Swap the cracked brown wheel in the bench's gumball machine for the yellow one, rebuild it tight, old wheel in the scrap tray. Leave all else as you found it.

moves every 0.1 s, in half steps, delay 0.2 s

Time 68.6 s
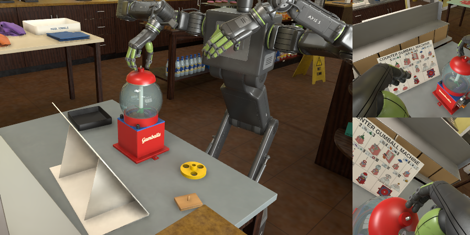C525 R472590552500600500416500446037t515521624i524573625m506573626r490540566l478539560e449549629 L540560506476587544588500547096t515512623i521394624m504394625r487393622l472396602e642551494

hold
R501498502t500505500i500494500m500494500
Rt500511500i500488500m500488500
Rt500511500m500488500
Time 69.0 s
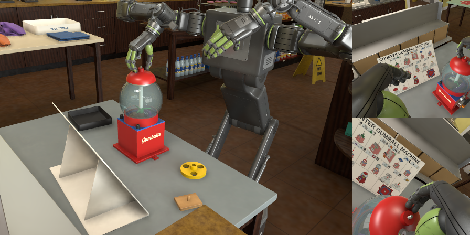C525 R472591552499600500416499445037t515521624i524573625m506573626r490540566l478539560e449550629 L540560506476587544588500547096t515512623i521394624m504394625r487393622l472396602e642551494

Rt500503500i499498500m500497499
Rt501514496i499496498m500494497r500500498l501500498
Rt503527490i498490496m499490494r500500497
Rt504532486i498486494m499487493l501500497
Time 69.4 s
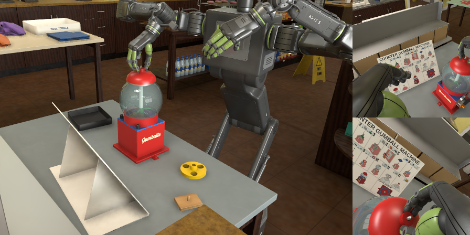C525 R472590552499600499416499446021t515527625i524563625m506564626r490540566l478539560e449549629 L540560506476587544588500547096t515512623i521394624m504394625r487393622l472396602e642551494

Rt503529487m499488494r500500497l501500497
Rt503530487i498483494m500486495r500500497
Rl501500498
Rr500500497l500500498
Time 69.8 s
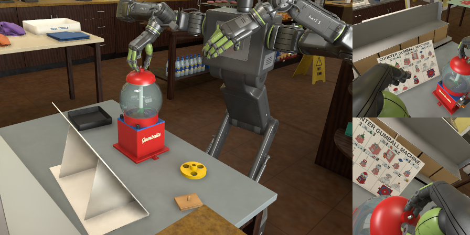C525 R472590552499600499416499446016t516532623i523563624m505562623r490540563l479539557e449550629 L540560506476587544588500547096t515512623i521394624m504394625r487393622l472396602e642551494

R501498502
R501486502t503531487r500501497l500500498
R501470502
R500446500
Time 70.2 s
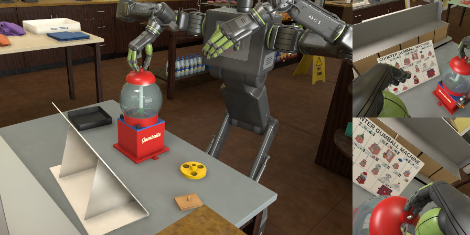C525 R472590552499600499416499446016t516531624i525562624m506561624r490540560l479539554e449550629 L540560506476587544588500547096t515512623i521394624m504394625r487393622l472396602e642551494

R498426501m500486493r500501499l500501499e506468498
R492420503e508462504
R478426507
R442452516r499501499l500501499
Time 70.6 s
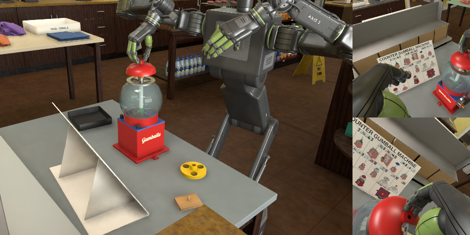C525 R472580552500600500416499445015t514532623i525562625m506561625r490541557l479539553e449545629 L540560506476587544588500547096t515512623i521394624m504394625r487393622l472396602e642551494

R409486526
R397526529
R402552529
R414572525498500501500
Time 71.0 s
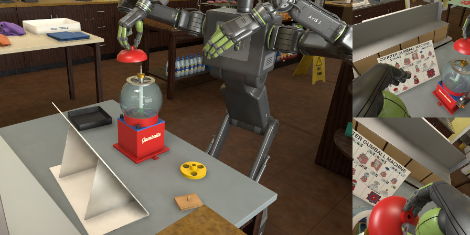C525 R463570554500600500416500445015t514532623i525562625m507561625r490542557l478541552e450544636 L540560506476586544588500547096t515512623i521394624m504394625r487393622l472396602e642551494

R424582522t506530487i496483494r500501499l500501499e503538550
R430586520e505528544
R430586520
R430586520
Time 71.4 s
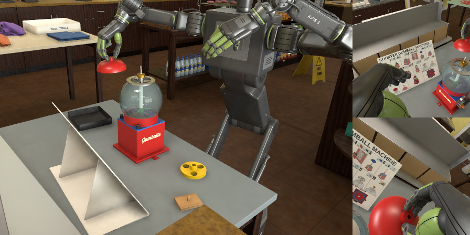C525 R440585559500600500416500445015t514532623i525562625m507561625r490542556l478541551e449553649 L540560506476587544588500547096t515512623i521394624m504394625r487393622l472396602e642551494

R427586520
R427586520
R428586521
R428586521
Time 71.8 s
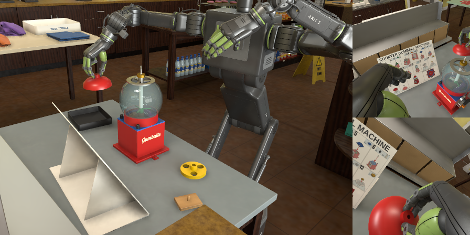C525 R423605563500600500416500445015t515532624i526562625m507561625r490543555l478542551e450559655 L540560506476587544588500547096t515512623i521394624m504394625r487393622l472396602e642551494

R429584518
R429584518
R428584517500500503500
R426584518t506530487i495482493e493522460
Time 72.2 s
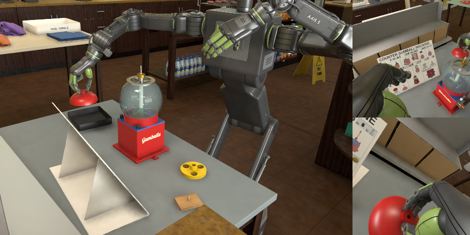C525 R407624567501600500416500445015t515532624i526562625m507561625r490543555l478542551e451564655 L540560506476587544588500547096t515512623i521394624m504394625r487393622l472396602e642551494

R428584517
R428582517
R434580515
R454574509498502504500
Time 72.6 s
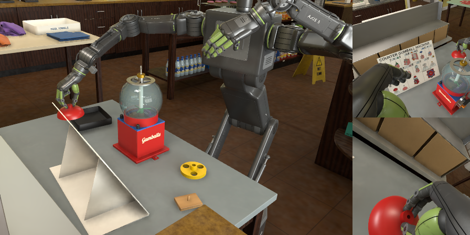C525 R392642571500600500416500445015t516532624i525563625m507561625r490543555l478542551e449570647 L540560506476587544588500547096t515512623i521394624m504394625r487393622l472396602e642551494

R477568502
R492554499500500503500
R499540496
R502528496
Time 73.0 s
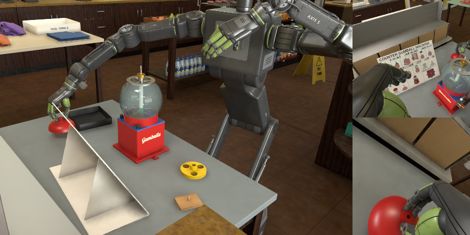C525 R380662574500600500416500446015t517532624i524563625m507560624r490543555l478542551e450580636 L540560506477587544588500547096t515512623i521394624m504394625r487393622l472396602e642551494

R503518498t503530487m499487493
R503508500
hold
hold
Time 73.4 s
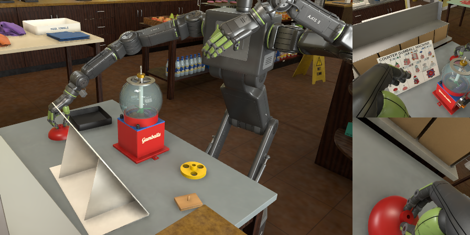C525 R379670574500600500416500446015t518532624i524563625m506560624r490543555l478542551e452586631 L540560506477587544588500547096t515512623i521394624m504394625r487393622l472396602e642551494

hold
R504498499t501516495i498490497m500494497
R504496499t500501500i500499500m500500501
Rt500498500i500502500m500502500
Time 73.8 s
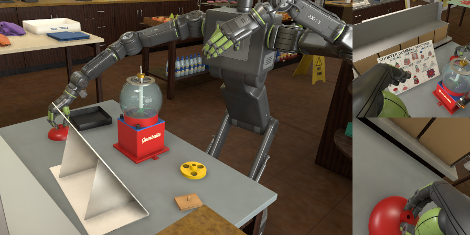C525 R379670574499600499416499446015t517532624i524563625m506560624r490543555l478542551e452586631 L540560506476587544588500547096t515512623i521394624m504394625r487393622l472396602e642551494

Rt500496500i500504500m500504500
Rt500491500i500510500m500511500r500499502l500499501
Rt499490500i499510500m500512501r500498506l501497503
Rt498494500i500505500m500508501r500499505l500499504
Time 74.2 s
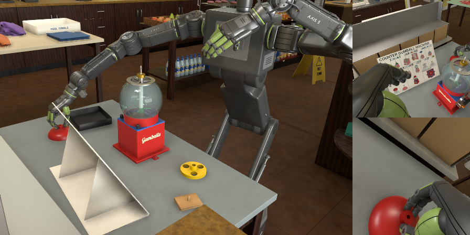C525 R379670574500600500416499446022t517528624i524566625m506563624r490543555l478542551e452586631 L540560506477587544588500547096t515512623i521394624m504394625r487393622l472396602e642551494

Rr500498504l501499503
Rr500499505l501500506
Ri500499500
R503494500r500501503
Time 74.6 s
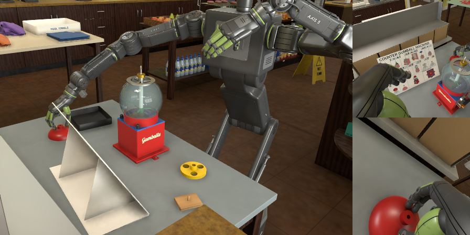C525 R380670573500600500416500446038t516520624i524573626m506573625r490540561l478540555e452586631 L540560506477587544588500547096t515512623i521394624m504394625r487393622l472396602e642551494

R504494499r500500502
Rr500500501
hold
hold
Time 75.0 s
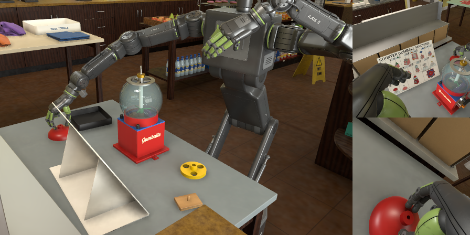C525 R380669573500600500416499446038t515520624i524573625m506573625r490540566l479540559e452585631 L540560506477587544588500547096t515512623i521394624m504394625r487393622l472396602e642551494

R506466501t500499500i500501500m500501500
R513436498499504498500
R534428489500512497500
R554432479500522497500
R567430470499530498500
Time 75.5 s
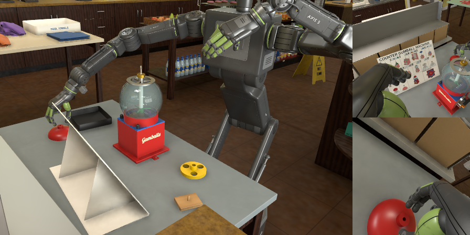C525 R380663573500600499415499447039t515520624i524573626m506574625r490540566l479540559e450581636 L540560506477587544588500547096t515512623i521394624m504394625r487393622l472396602e642551494

R578424464499538498500
R586418458500542500500
R589418459502542499500
R589418459500542497500
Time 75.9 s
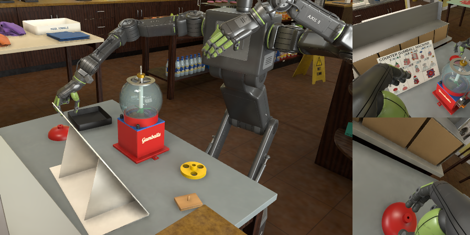C525 R394647567500600499406499466039t515520624i524574626m506574625r490540566l479540559e449572643 L540560506477587544588500547096t515512623i521394624m504394625r487393622l472396602e642551494

R589418459500542497500
R589420458502542499500e496476435
R589420458500542497500e499468428
R589418458500544497500e503464418
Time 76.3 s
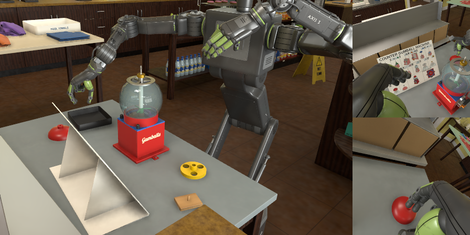C525 R410631560499600499400499493039t515520624i524574626m506574625r490540566l479540559e448568637 L540560506477587544588500547096t515512623i521394624m504394625r487393622l472396602e642551494

R589418458500544497500e510468413
R589418458502542496500e517452410
R590418460502542496500e526426408
R593422470500544497500e534410419
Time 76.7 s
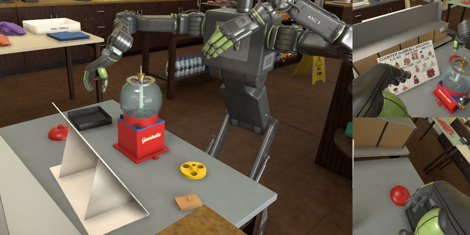C525 R428614551498600499403499525039t515520624i524574626m506574625r490540566l479540559e449561621 L540560506477587544588500547096t515512623i521394624m504394625r487393622l472396602e642551494

R598422484500546497500e545392434
R602428506500546497500e551386452
R605434527500544497500e551394472
R595448534501540494500e548412487
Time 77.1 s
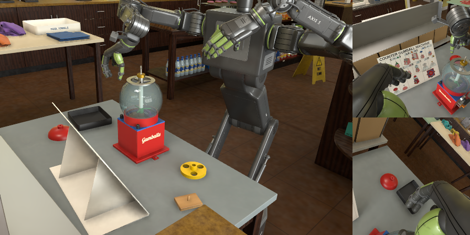C525 R450595544499600499419499558039t515520624i524574626m506574625r490540566l479540559e456542605 L540560506477586544588500547096t515512623i521394624m504394625r487393622l472396602e642551494

R577460532501532494500e542430493
R550476523502520496500e530454497
R523488510502510496500e515478496
hold
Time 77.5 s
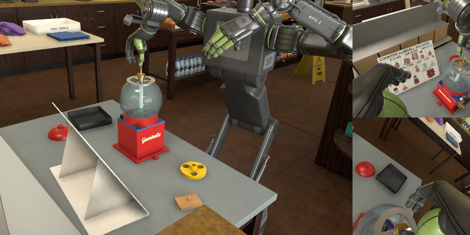C525 R470583550498600499438499578039t515520624i524574626m506574625r490540566l479540559e465522603 L540560506476586544588500547096t515512623i521394624m504394625r487393622l472396602e642551494

hold
hold
hold
hold
